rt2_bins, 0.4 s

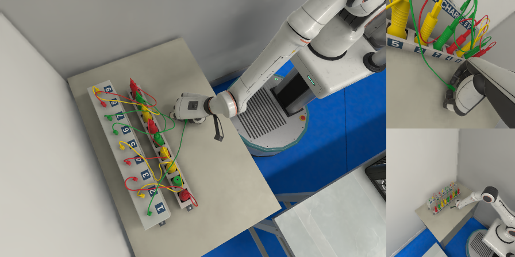R 670 -4 -1, -6 -10 -99, 81 -59 1, 8, tips 24 46 154, 25 88 157, 9 62 105, -14 57 94, -31 55 84. Base. Camera 849 273 891, -20 -25 -95, -89 45 7

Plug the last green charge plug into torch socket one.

0 128 128 127 128 128 128 251 128 132 129 128 124 128 128 128 128 128 128 128 128 128 128 128 128 128
